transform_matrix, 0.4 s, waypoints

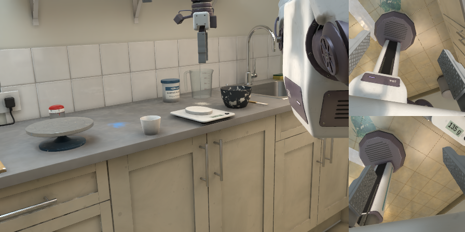R 337 -395 1157, 0 0 -100, 0 -100 0, 101. L 443 -46 1322, 0 0 -100, 0 -100 0, 104. Camera 261 707 1230, 16 -96 -23, -99 -15 -5
right matrix: 1.000 -0.004 -0.005 0.337 -0.004 -1.000 0.005 -0.395 -0.005 -0.005 -1.000 1.157; gripper: 0.101
left matrix: 1.000 0.000 -0.001 0.443 0.000 -1.000 0.001 -0.046 -0.001 -0.001 -1.000 1.322; gripper: 0.104

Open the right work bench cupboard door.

right matrix: 0.999 -0.042 -0.026 0.322 -0.041 -0.998 0.038 -0.414 -0.028 -0.037 -0.999 1.056; gripper: 0.083
left matrix: 1.000 0.000 -0.001 0.444 0.000 -1.000 0.001 -0.047 -0.001 -0.001 -1.000 1.322
